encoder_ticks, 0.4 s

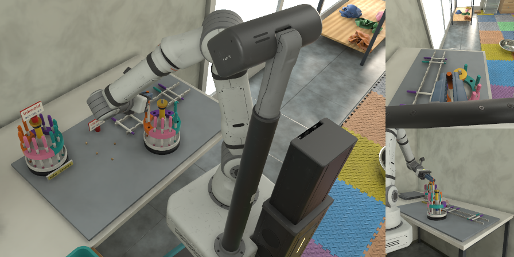R joints -46 9 126 -53 86 139, 402 95 263, 31 -83 -47, -94 -35 1, 9. Torso joints 402. Base. Camera -361 610 1033, 51 -49 -70, -64 -76 6
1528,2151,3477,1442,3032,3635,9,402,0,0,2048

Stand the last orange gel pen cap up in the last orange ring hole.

1529,2158,3479,1444,3027,3645,6,402,0,0,2048
